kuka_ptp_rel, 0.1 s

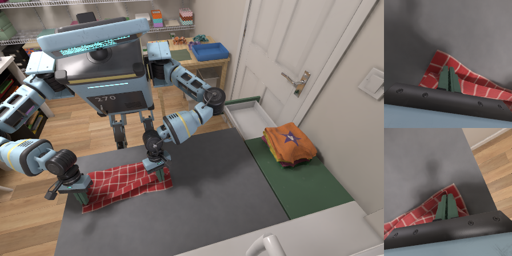R joints 104 38 -90 106 -120 77 83, 543 -155 811, 31 2 -95, -20 -98 -9, 2. L joints 110 40 -99 113 61 -76 100, 506 165 806, 29 2 -96, 35 -93 9, 2. Torso joints 383. Base. Camera 917 217 1553, -67 15 -73, 22 98 0

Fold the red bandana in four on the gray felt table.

R: PTP_REL {A1 0.00, A2 -0.02, A3 -0.07, A4 0.05, A5 -0.24, A6 -0.06, A7 -0.03}
R: GRIP(0.0)
L: PTP_REL {A1 -0.09, A2 0.07, A3 -0.03, A4 -0.02, A5 -0.21, A6 0.11, A7 -0.01}
